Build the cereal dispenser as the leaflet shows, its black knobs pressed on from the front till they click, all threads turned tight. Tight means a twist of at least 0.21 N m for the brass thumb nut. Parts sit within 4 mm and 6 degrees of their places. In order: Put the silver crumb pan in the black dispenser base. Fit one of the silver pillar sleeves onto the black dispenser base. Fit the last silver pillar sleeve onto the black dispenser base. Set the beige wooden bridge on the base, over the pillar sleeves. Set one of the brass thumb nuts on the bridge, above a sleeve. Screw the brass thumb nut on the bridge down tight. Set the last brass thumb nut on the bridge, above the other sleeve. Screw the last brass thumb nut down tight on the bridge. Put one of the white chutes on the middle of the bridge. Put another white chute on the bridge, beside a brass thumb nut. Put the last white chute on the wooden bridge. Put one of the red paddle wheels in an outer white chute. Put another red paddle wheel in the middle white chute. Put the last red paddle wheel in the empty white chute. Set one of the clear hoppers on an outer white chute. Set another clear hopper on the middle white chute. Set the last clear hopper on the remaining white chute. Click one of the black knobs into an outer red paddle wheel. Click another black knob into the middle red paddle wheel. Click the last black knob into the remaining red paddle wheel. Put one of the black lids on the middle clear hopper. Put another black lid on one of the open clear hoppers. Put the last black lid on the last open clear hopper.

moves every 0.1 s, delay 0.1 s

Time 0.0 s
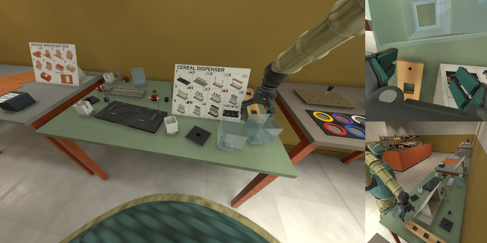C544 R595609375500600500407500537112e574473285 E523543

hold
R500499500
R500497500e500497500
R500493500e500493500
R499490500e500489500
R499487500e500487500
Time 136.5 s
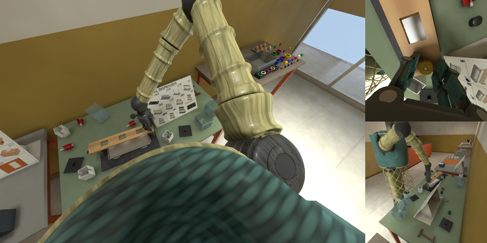C557 R441683356499600500509500600038e513533386 E466557

R500499500500492500500
hold
R500500500500500500500
hold
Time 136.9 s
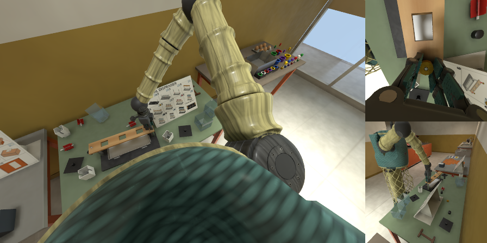C557 R441683356498600501495499600025e513533386 E466557

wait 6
R500501501
hold
hold
R500501500500522500500
R500501500500543500500e501502501
R500501500500550500500
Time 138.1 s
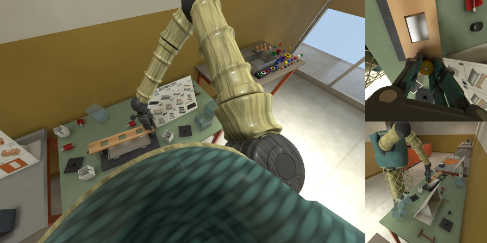C557 R441683356499600501518499598025e513533386 E466557

R500501500500551500500e503504502
R500501500500551500500
R500501500500551501500e504504502
R500501500500551501500
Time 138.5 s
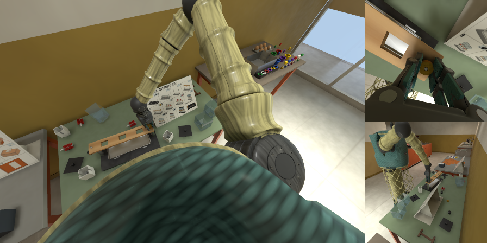C557 R441683356499600501581500558025e513534387 E466557

R500501500500552501500e505505503
R500501500500551501500
R500501500500551501500e505505503
R500501500500550501500
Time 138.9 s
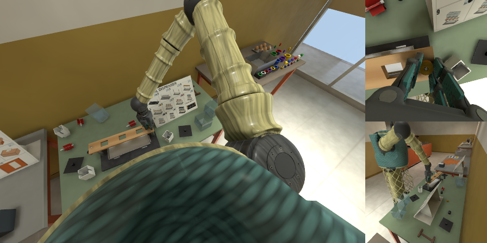C557 R441683356499600501599501484025e515535387 E466557

R500501500500550501500e504505502
R500501500500551501500e506506503
R500501500500551501500
R500501500500551501500e504505502
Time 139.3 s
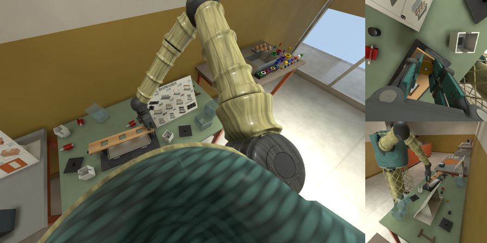C557 R441683356499600501559501419025e517537388 E466557

R500501500500551501500e506506503
R500501500500551501500e506506503
R500501500500551500500
R500501500500551500500e503507502
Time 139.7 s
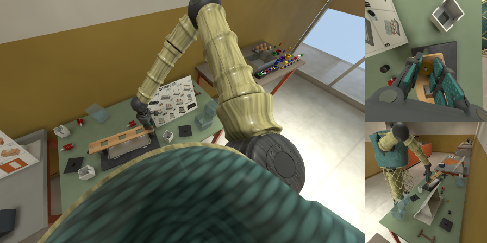C557 R441683356499600501486500401025e518539389 E466557

R500501500500551500500
R500501500500549501500e504506502
R500501500500537501500
R500500500500484499500e497498499
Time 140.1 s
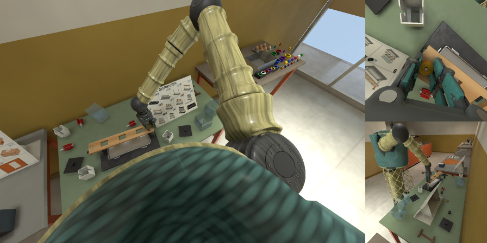C557 R441683356499600501424499436026e520541390 E466557

R500499500500471499500
hold
hold
hold
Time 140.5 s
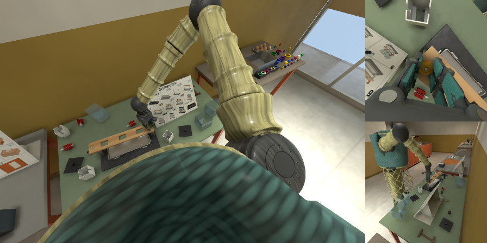C557 R441683356499600501438500421025e520540390 E466557

R500499500500505500500
R500499500500510500500
R500499500500512500500
R500500500500512500500
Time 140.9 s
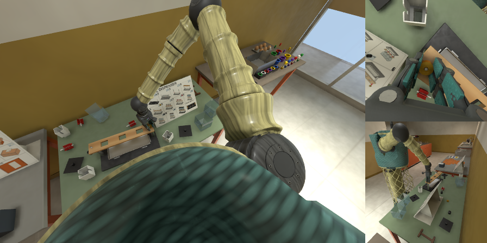C557 R441683356499600501432500427025e519540390 E466557

R500500500500513500500e502502501
R500500500500513500500
R500500500500513500500
R500500500501512500500
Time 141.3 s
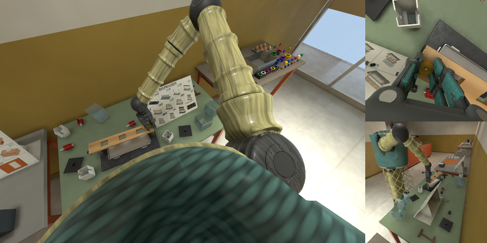C557 R441683356499600500420499440025e520541390 E466557

R500500500501508500500e502502501
R500500500500504500500
hold
hold
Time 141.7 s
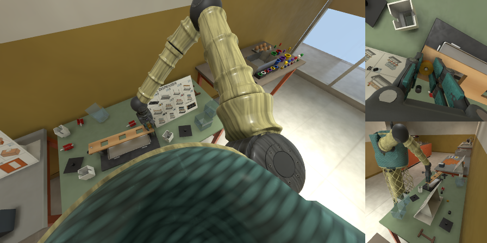C557 R441683356499600501415500447025e520541390 E466557

R500500500500501500519
hold
hold
hold
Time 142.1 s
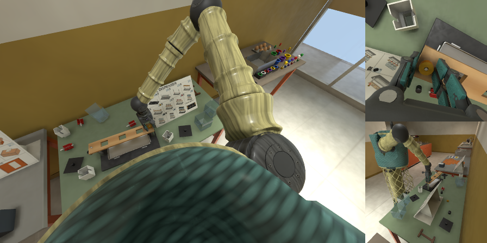C557 R441683356499600501415500447045e520541390 E466557

hold
hold
R500487499
R500474499
R500467499e513479496
